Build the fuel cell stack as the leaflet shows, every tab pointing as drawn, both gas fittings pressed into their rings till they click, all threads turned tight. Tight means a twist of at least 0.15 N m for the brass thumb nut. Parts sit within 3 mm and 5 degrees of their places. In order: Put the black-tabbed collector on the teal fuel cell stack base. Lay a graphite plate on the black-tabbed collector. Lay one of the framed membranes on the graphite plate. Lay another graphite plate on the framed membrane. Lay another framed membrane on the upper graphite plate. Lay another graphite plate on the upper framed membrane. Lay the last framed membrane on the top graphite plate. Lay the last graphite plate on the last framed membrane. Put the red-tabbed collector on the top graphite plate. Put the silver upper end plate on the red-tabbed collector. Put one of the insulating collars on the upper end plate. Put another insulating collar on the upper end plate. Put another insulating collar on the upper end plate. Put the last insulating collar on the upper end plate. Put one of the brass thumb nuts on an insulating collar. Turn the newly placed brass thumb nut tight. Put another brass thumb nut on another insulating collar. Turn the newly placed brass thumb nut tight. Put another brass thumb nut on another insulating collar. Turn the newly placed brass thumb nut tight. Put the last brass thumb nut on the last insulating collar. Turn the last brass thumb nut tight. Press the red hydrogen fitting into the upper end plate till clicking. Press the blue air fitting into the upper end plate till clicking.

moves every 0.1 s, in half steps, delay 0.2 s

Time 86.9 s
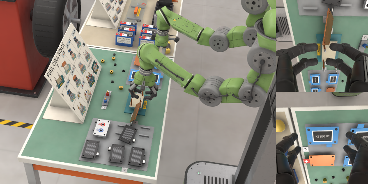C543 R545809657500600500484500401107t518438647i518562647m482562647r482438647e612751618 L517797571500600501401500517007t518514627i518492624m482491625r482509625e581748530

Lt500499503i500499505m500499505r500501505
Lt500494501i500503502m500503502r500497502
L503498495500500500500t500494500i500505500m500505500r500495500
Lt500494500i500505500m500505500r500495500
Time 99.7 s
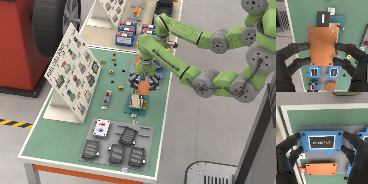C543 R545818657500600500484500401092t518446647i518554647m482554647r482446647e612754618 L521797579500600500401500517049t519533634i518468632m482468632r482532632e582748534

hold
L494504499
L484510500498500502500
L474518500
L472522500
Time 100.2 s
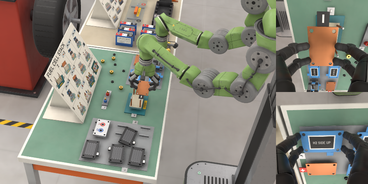C543 R545818657500600500484500401092t518446647i518554647m482554647r482446647e612754618 L520798579500600500401500517049t519533634i518468632m482468632r482532632e581748534

L478520501
L488518500r500481492
L496520499
L502526498
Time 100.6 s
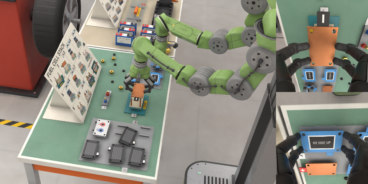C543 R544818657500600500484500401092t518446647i518554647m482554647r482446647e612754618 L515802580500600500401500517049t519533634i518468632m482468632r482532632e578747536

L502538498
L502548498
L502550498
L502544498
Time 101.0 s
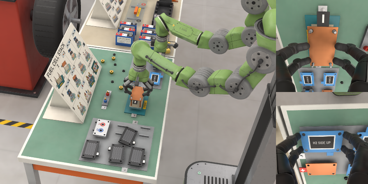C543 R545818657500600500484500401092t518446647i518554647m482554647r482446647e612754618 L514809580500600500401500517049t519533634i518468632m482468632r482532632e578749536

L502530498
L502516498t500491496i500514495m500513496r500485494
L502502498t500497499i500505499m500505499r500495499
Lt500501501i500500501m500500501r500501501
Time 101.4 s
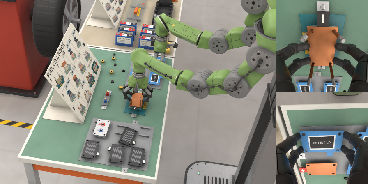C543 R545818657500600500484500401092t518446647i518554647m482554647r482446647e612754618 L514817580500600500401500517049t519533633i518467631m482468632r482532632e578751536

L501498496t500502503i500499502m500499502r500502502
Li500498504m500498503r500503504
Lt500503504i500497504m500497504r500503504
Lt500502503i500496505m500496505r500503504
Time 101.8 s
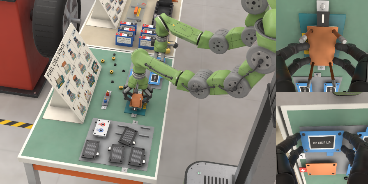C543 R545818657500600500484500401092t518446647i518554647m482554647r482446647e612754618 L514817580499600500401499517052t519535636i518466634m482467634r482534634e578751536

Li500497505m500497505
Li500499502
Lm500501500r500500501
Lt500505503i500496502m500496502r500505503
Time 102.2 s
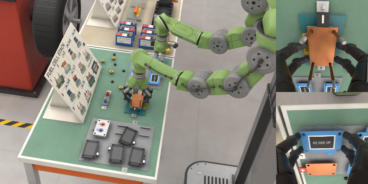C543 R545818657500600500484500401092t518446647i518554647m482554647r482446647e612754618 L514817580500600500401500517059t519537639i518462639m482463639r482537638e578751536

Lt500518508i500484507m500484507r500516508
Lt500526508i500474508m500474508r500528508
Lt500527504i500475505m500475505r500525505
Li500480501m500479501r500520501
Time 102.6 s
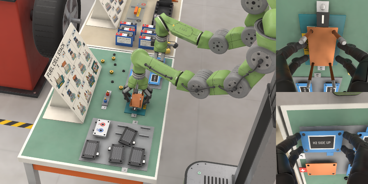C543 R545818657500600500484500401092t518446647i518554647m482554647r482446647e612754618 L514817580499600500401500517082t519549645i518451644m482452644r482549644e578751536

Lt500510499r500510499
Lt500505499
hold
hold
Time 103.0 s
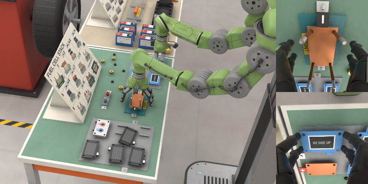C543 R545818657500600500484500401092t518446647i518554647m482554647r482446647e612754618 L514817580499600500401500517126t519572647i518427647m482426647r482574647e578751536

L502486498
L502468498500498498500
L502444498
L502426498t500496501i500503500m500503500r500497501
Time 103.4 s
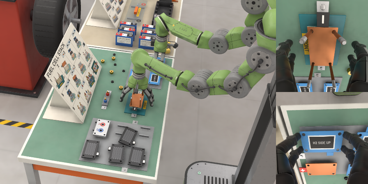C543 R545818657500600500484500401092t518446647i518554647m482554647r482446647e612754618 L514816580500600500401500517126t519574646i518426647m482426647r482574646e578750536

L501418490502490500500t500490501i500508500m500509500r500491501
L497424478500476500500t500487500i500511500m500511499r500488500
L489450453500448498500t500490499i500511499m500510499r500490499
L482480432500422498500t500493499i500511499m500510499r500490499
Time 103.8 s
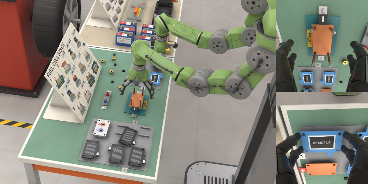C543 R545818657500600500484500401092t518446647i518554647m482554647r482446647e612754618 L514801579500600501401500512119t519567647i518432647m482432647r482568647e578747535

L479496420500406498500t500495500i500511500m500512500r500489500
L479500418500402500500t500495500i500512500m500512500r500488500
L481500418500402500500t500495500i500512500m500513500r500488500
L481502420500404500500t500493500i500505500m500505500r500495500
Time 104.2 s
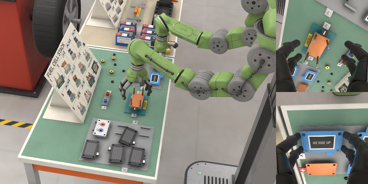C543 R545818657500600500484500401092t518446647i518554647m482554647r482446647e612754618 L510797566500600501409501458094t519557647i518447646m482446646r482554647e577749528

L481508420498404498500t500492500i500505500m500505500r500495500
L481512418498404498500t500491500
L481514420500404500500t500501500i500506500m500506500r500494500
L479516418500404500500t500495500i500514499m500515499r500485499
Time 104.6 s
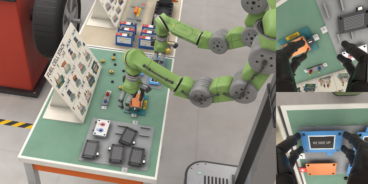C543 R545818657500600500484500401092t518446647i518554647m482554647r482446647e612754618 L506798550500600500457500410076t519548647i518455646m482455646r482545647e576752522

L479516418500404500500t500498500i500499500m500499500r500499500
L481516420498402500500t500494500i500502500m500502500r500497500
L481516420498402500500t500499500i500493500m500493500r500507500
L481516420498404500500i500496500m500496500r500505500
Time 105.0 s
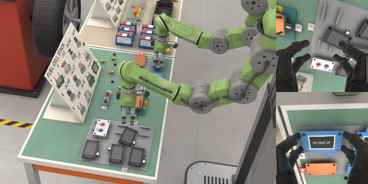C543 R545818657500600500484500401092t518446647i518554647m482554647r482446647e612754618 L501802533500600501524501403066t519544647i518462646m482462646r482537646e575755515

L481518420500404500500
L481516422500404502500
L482514428498412502500
L485512435498422500500
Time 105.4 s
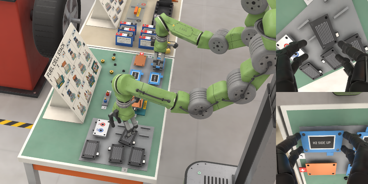C543 R545818657500600500484500401092t518446647i518554647m482554647r482446647e612754618 L497806517501600501580500440069t519543647i518458646m482458646r482542647e572756510

L489510453500444500500
L496506470500464502500
L498502486498484502500
L501498496498494500500
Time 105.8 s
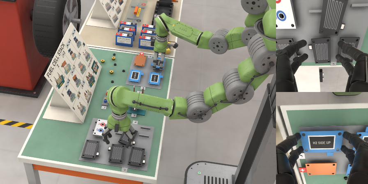C543 R545818656500600500484500401092t518446647i518554647m482554647r482446647e612754618 L494808505500600500599500485069t519543647i518458646m482458646r482543647e570755506

hold
hold
hold
hold
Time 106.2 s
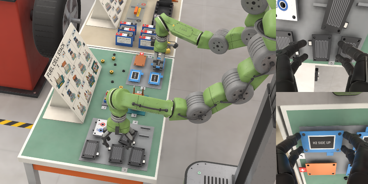C543 R545818657500600500484500401092t518446647i518554647m482554647r482446647e612754618 L493808504500600500599500490069t519543647i518458646m482458646r482543647e570755506

L502510500
L502524500502500502500
L502536500
L500538500
L502536500500502500500
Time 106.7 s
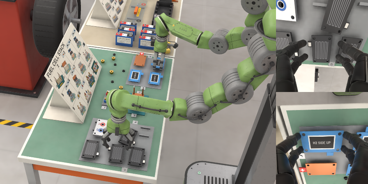C543 R545818656500600500484500401092t518446647i518554647m482554647r482446647e612754618 L493812504500600500599500490069t519543647i518458646m482458646r482543647e571756505

L502528500
L504516499
hold
hold
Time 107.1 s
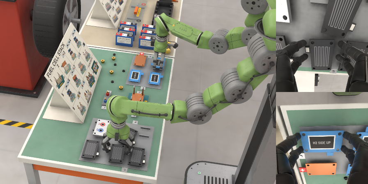C543 R545818656500600500484500401092t518446647i518554647m482554647r482446647e612754618 L493819505500600500599500489069t519543647i518458646m482458646r482543647e571756506

Lt500497500i500503500m500503500r500497500
Lt500495500i500505500m500505500r500495500
Lt500495500i500505500m500505500r500495500
Lt500495500i500505500m500505500r500495500
